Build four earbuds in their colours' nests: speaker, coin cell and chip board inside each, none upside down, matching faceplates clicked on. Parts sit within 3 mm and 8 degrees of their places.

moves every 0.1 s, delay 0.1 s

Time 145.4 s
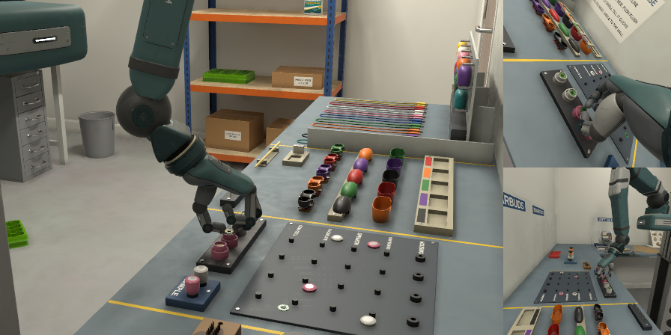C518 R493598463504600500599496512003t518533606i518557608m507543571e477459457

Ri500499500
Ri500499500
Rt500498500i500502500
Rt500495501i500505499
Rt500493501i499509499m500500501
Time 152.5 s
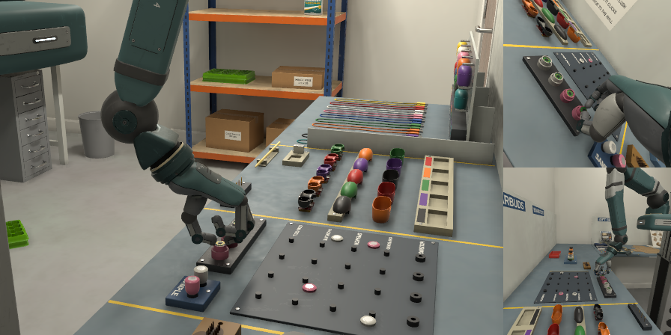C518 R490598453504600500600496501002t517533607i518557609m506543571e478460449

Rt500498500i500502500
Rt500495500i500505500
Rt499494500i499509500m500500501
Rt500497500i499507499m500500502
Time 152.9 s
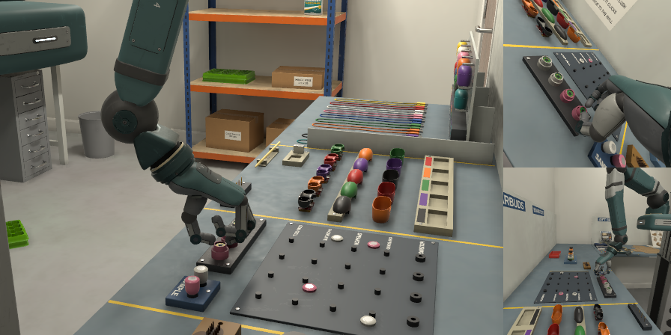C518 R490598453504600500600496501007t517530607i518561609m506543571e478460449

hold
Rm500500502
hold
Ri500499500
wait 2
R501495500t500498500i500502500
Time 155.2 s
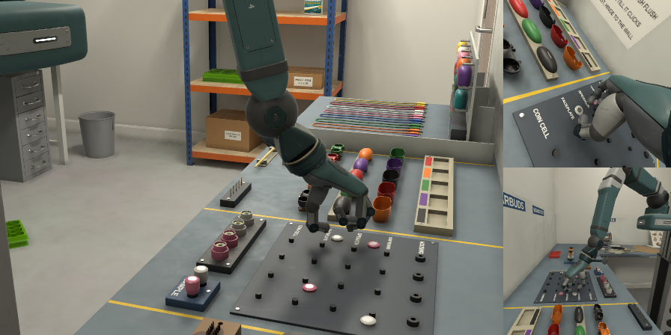C518 R535601470500600500599500513014t518526607i517568608m506543574e478465459

hold
hold
R500503502
R501507503500499500500
R501508503
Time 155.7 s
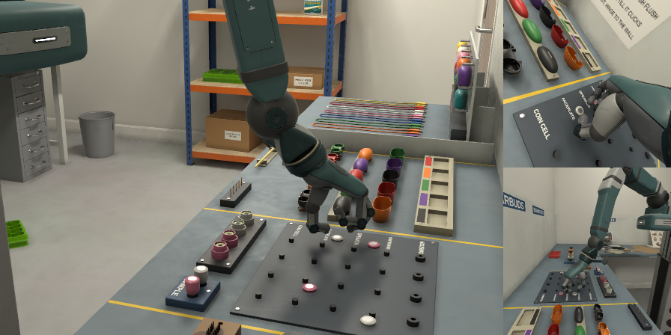C518 R535602471500600500599500514014t518526607i517568608m506543574e479465459

R500507502
R500505501
R500504500
hold
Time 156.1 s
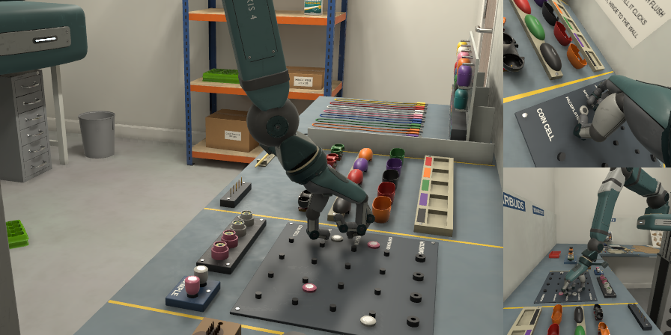C518 R536604472500600500599500514014t518526607i517568608m506543574e479468460

hold
Rt500505500i500495500
hold
Ri500495500
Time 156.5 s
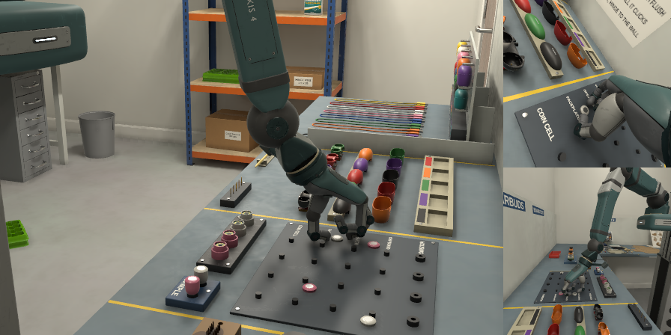C518 R536605472500600500599500514011t518528607i517565608m506543574e479469460

Rt500502500i501495500
Ri501495500
Rt500502500i501495500
Rt500499499i500499499
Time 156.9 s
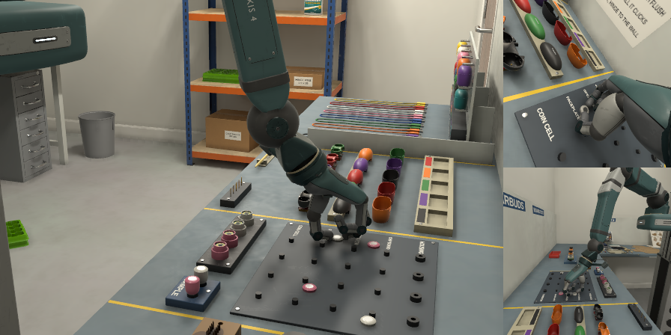C518 R536605472500600500599500514006t518531607i518560608m506543574e479469460

Rt500501498i500498498m500501499
Rt500504497i500496497m500500497
Rt501505498i501495498m500500497
Rm500500497
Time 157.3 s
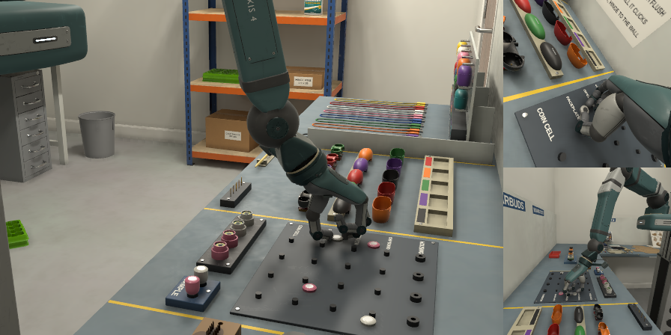C518 R536605472500600500599500514006t518531606i518560608m506543572e479469460

Rt500505497i501493497m500500497
Rm500500497
Rm500500497
hold
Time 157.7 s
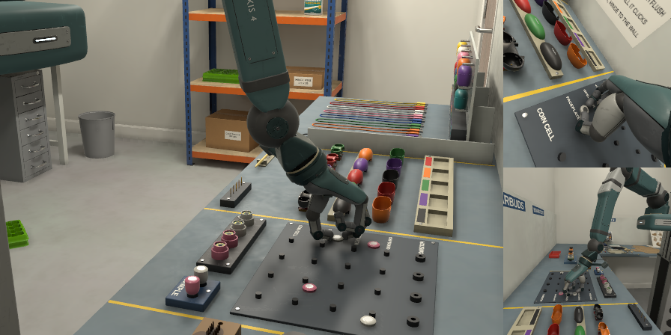C518 R536605472500600500599500514005t518532607i518560608m506543568e479469460

R500499500t501506497i502491496m500500497
R500495500t501512494i503487493m500501498
R499489500t502517491i504483490m500501498
R495481501i503483489m500501498
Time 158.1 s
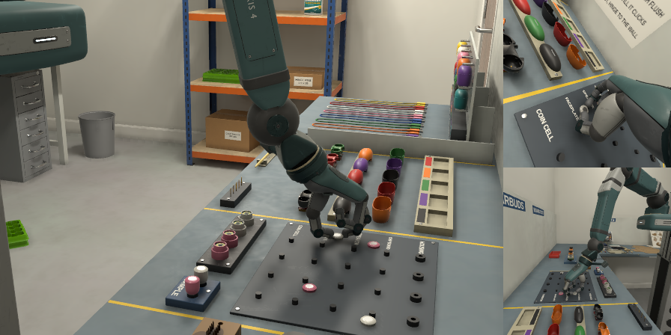C518 R536603472500600500599500514005t518532607i520560608m506544565e479468460

R489476503500499500500t502518490i503482489
R475481508500497500500
R461489512500496500500t502519489
R453496514500495500500
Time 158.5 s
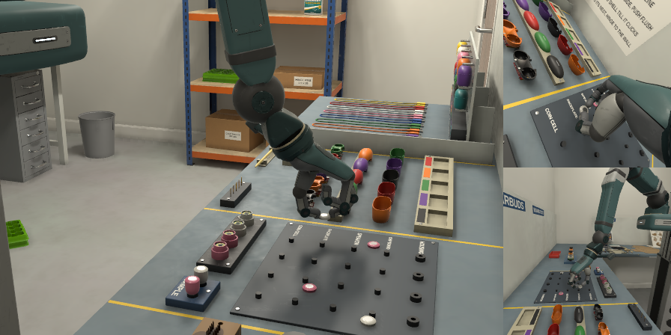C518 R528595474500600500599500517006t518531607i518560609m506545563e476459461

R452499515500495500500
R454500514500495501500
R458501514500495501500
R466503511500495500500
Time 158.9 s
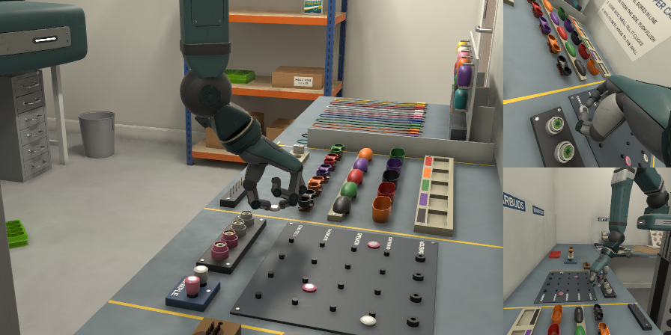C518 R508595480500600500597500524006t518532607i518560609m506545563e474454466

R476504508500496500500
R486505506
R493506503500499501500
hold
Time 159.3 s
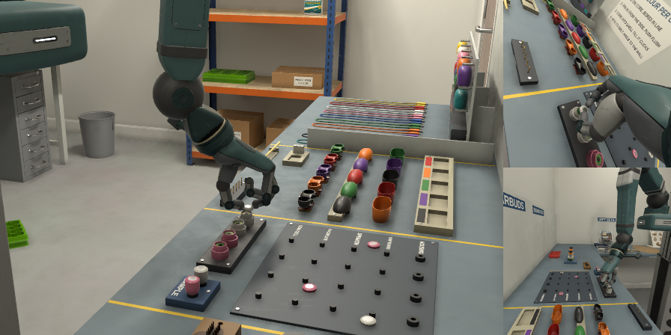C518 R499596483500600500596500529006t518532607i518560609m506545563e473455471

hold
R500500501
hold
R500500500
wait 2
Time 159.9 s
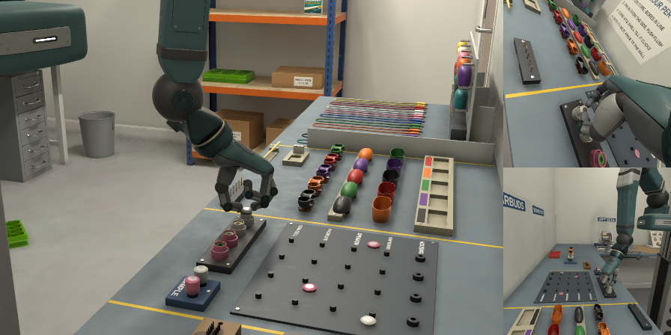C518 R499597483500600500596500529006t518532607i518560609m506545563e473456471

R500501500
R500503500
R500505499
R499507499
R499509499
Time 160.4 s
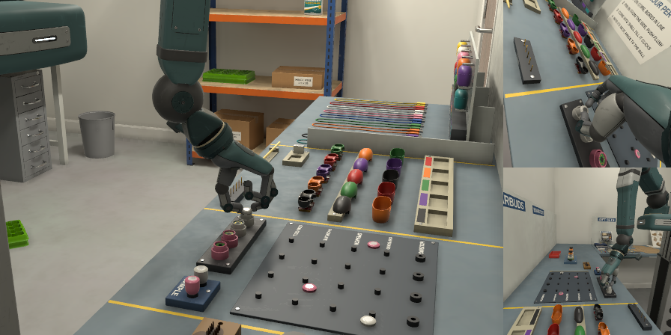C518 R499597483500600500596500529006t518532607i518560608m506545563e473457471

R499510498
R499510498
R499509499
hold
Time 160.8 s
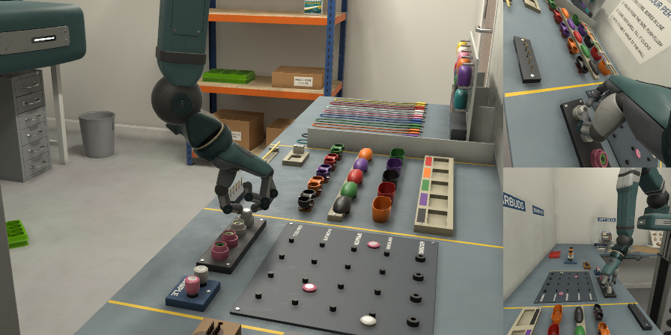C518 R499598483501600500596499529006t518532606i518560608m506545563e473457471

hold
R500504499t501515493i503484492m500500499
R500500500t501510495i502488495
R500499500t500504498i500496498m500501500
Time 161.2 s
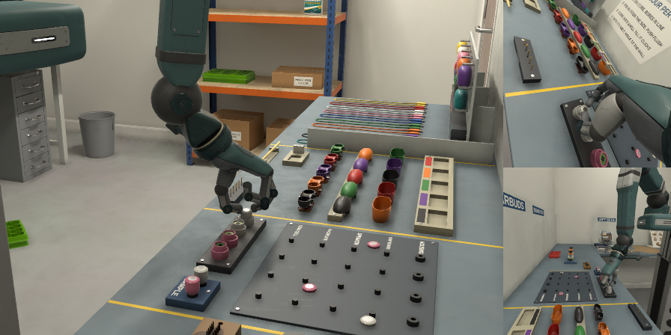C518 R499598483500600500596500529006t518532607i518560608m506545563e473457471

Rt500499499i499501499m500500501
Rt500496501i500503499
Rt500494501i500505500
Rt500495500i499507500m500499505
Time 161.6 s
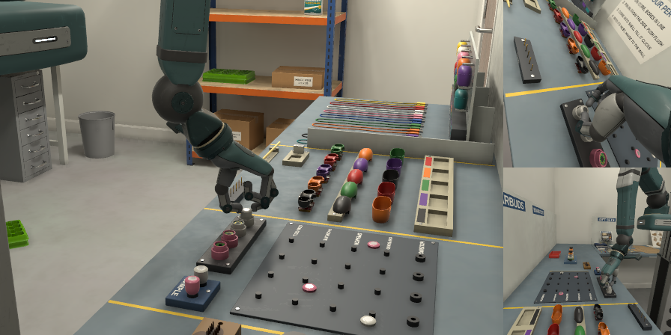C518 R499598483500600500596500529008t518530606i518561608m506545563e473457471

Rm500500506
Rm500500506
Rm500500505
Rt499501500m500499504
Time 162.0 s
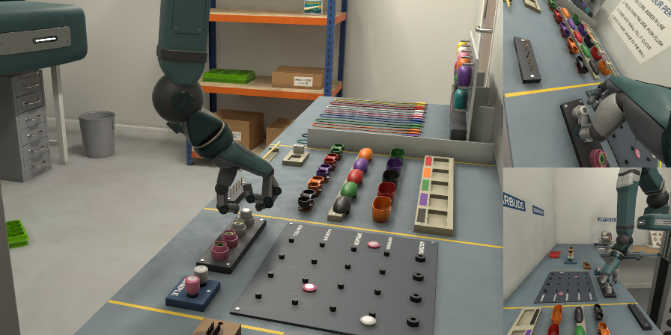C518 R499598483500600500596500529016t518525606i517568608m506544569e473457471

Rm500499503
Rm500500502
hold
R500499500
R501495499
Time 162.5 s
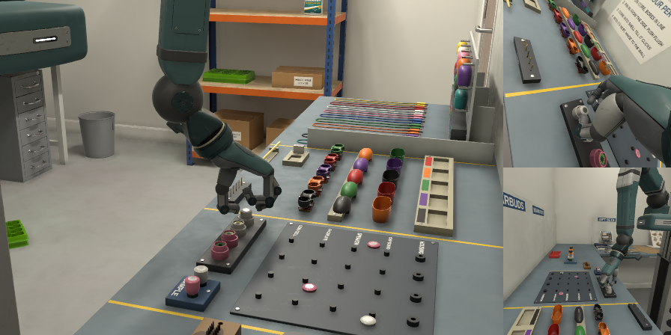C518 R499598483500600500596500529015t517526606i517568608m506544574e473457471

R502491496500501500500
R507492486500504500500
R513496475500508500500
R519499464500510500500
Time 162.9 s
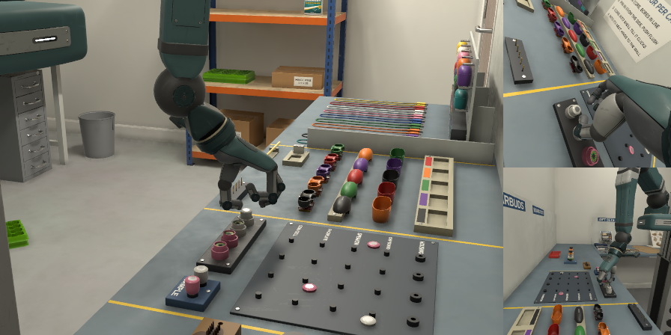C518 R501595479500600500597500525015t517526606i517568608m506544574e473454469

R522500457500512500500
R523500454500512500500
R523499452500512500500
R524499452500512499500
